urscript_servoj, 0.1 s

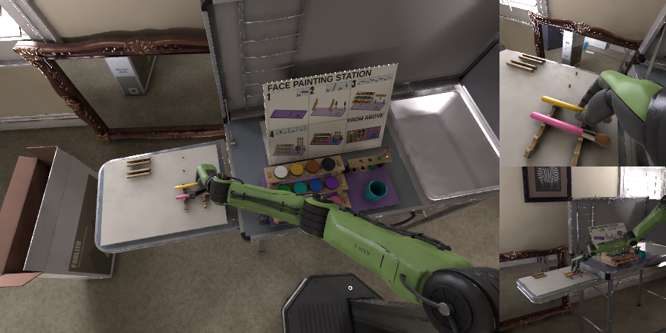R joints 23 34 52 -48 86, 562 -567 770, 41 4 -91, 11 -99 0, 0, tips 15 36 124, 17 57 125, 7 44 70, -10 41 61. Torso joints 717. Base. Camera 374 -209 1691, 0 -41 -91, -100 6 -2
servoj([0.3930, 0.6015, 0.9137, -0.8292, 1.5066])
rq_move(255)
set_thumb([0.015, 0.036, 0.124])
set_index([0.017, 0.057, 0.125])
set_middle([0.007, 0.044, 0.070])
set_ring([-0.010, 0.041, 0.061])
set_torso([0.717])
set_base([0.000, 0.000, 0.0000])

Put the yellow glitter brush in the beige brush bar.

servoj([0.3800, 0.6144, 0.9727, -0.8767, 1.5071])
set_thumb([0.017, 0.053, 0.118])
set_index([0.019, 0.040, 0.118])
set_middle([0.007, 0.044, 0.068])
set_ring([-0.010, 0.041, 0.060])
set_base([0.000, 0.000, 0.0003])
